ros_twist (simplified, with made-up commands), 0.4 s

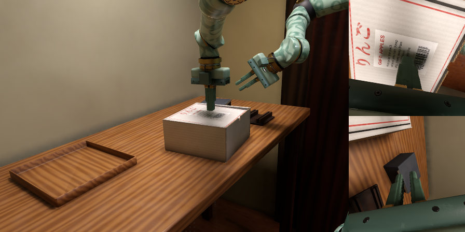R 490 -132 163, 82 0 -57, 57 -1 82, 13. L 523 59 129, 0 0 -100, -100 1 0, 0. Base. Camera 174 809 352, 52 -80 -29, -85 -53 -6

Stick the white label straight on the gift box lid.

right_twist: {linear: {x: 0.000, y: 0.000, z: 0.000}, angular: {x: 0.00, y: 0.00, z: 0.00}}
right_gripper: {position: 0.013}
left_twist: {linear: {x: -0.068, y: 0.000, z: -0.027}, angular: {x: 0.00, y: 0.00, z: 0.00}}
left_gripper: {position: 0.000}
cmd_vel: {linear: {x: 0.000, y: 0.000}, angular: {z: 0.000}}
